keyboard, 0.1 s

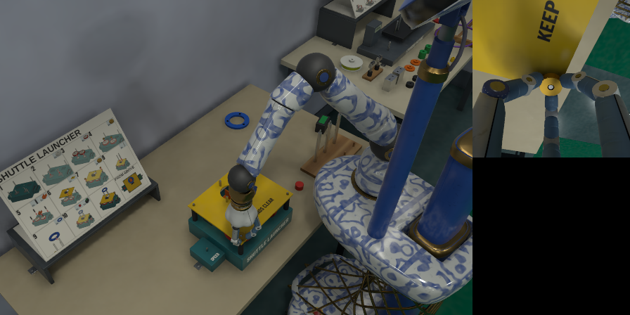R 14 1120 809, 0 100 0, 61 0 -79, 22, tips 0 -20 147, 16 11 146, -15 9 146. Base. Camera 2022, 0 70 71, 100 0 0

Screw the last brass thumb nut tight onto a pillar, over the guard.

> s1 e12 x15
